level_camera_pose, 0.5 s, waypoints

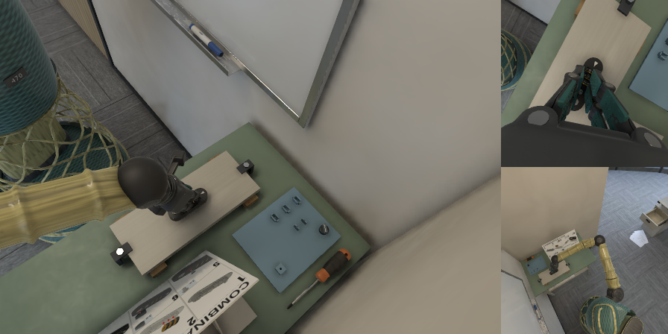R -82 728 317, 23 93 30, 81 -1 -59, 14. Base. Camera 1595, 8 87 49, 100 -10 0
R480682329523593530581499441014 B500500500

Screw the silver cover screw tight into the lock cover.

R479682330517592534590500456015
